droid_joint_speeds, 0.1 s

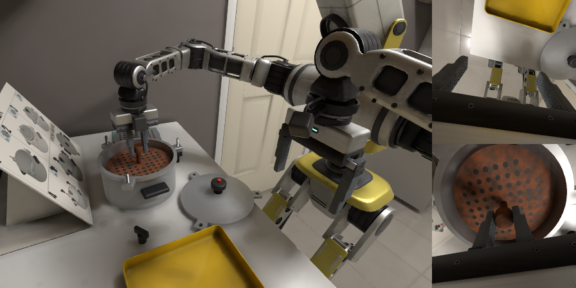R joints 102 51 -103 88 -83 86 -58, 492 -290 137, 0 0 -100, -100 -6 0, 27. L joints 105 42 -77 123 -68 103 -95, 320 130 254, 0 0 -100, 0 -100 0, 110. Torso joints 323. Base. Camera 638 317 501, -49 -72 -49, -85 52 7

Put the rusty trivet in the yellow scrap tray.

[0.32, -0.09, 0.20, -0.14, 0.19, 0.46, -0.02, 0.84, 0.00, 0.00, 0.00, 0.00, 0.00, 0.00, 0.00, 0.00, 0.000, 0.000, 0.000, 0.00]
